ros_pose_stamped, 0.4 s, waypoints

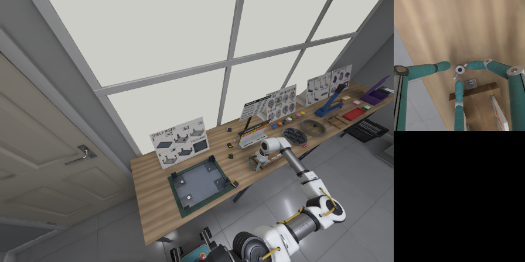R 378 -634 27, 0 0 -100, 68 -73 0, 36, tips 0 -25 200, 21 12 199, -21 12 200. Base. Camera 162 -47 965, 59 -29 -75, -44 -90 -1
pose: {position: {x: 0.3782, y: -0.6343, z: 0.0270}, orientation: {x: -0.931, y: -0.366, z: -0.001, w: 0.001}}
gripper: {position: 0.0360}
thumb: {thumb_x: 0.0000, thumb_y: -0.0246, thumb_z: 0.1996}
index: {index_x: 0.0213, index_y: 0.0123, index_z: 0.1993}
middle: {middle_x: -0.0209, middle_y: 0.0118, middle_z: 0.1995}
base: {forward: 0.0000, left: 0.0000, turn_left: 0.000}

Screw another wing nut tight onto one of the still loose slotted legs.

pose: {position: {x: 0.3787, y: -0.6363, z: 0.0098}, orientation: {x: -0.950, y: -0.313, z: 0.000, w: 0.002}}
gripper: {position: 0.0264}
thumb: {thumb_x: 0.0000, thumb_y: -0.0192, thumb_z: 0.1996}
index: {index_x: 0.0171, index_y: 0.0102, index_z: 0.1993}
middle: {middle_x: -0.0159, middle_y: 0.0098, middle_z: 0.1995}
base: {forward: 0.0000, left: -0.0001, turn_left: 0.000}
